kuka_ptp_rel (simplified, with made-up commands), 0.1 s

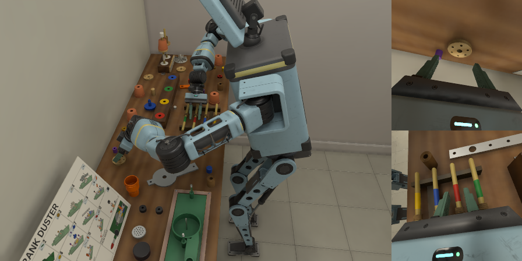R joints 98 56 -120 127 79 -22 154, 314 -108 856, 0 70 -71, 100 0 0, 33. L joints 93 37 -95 92 43 -60 71, 617 195 874, 58 0 -82, 0 100 -1, 81. Torso joints 467. Base. Camera 134 1165 1877, 10 -75 -65, -99 -12 -2

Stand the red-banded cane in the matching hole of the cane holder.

R: PTP_REL {A1 -0.32, A2 -0.11, A3 -0.05, A4 -0.25, A5 -0.19, A6 0.21, A7 -0.09}
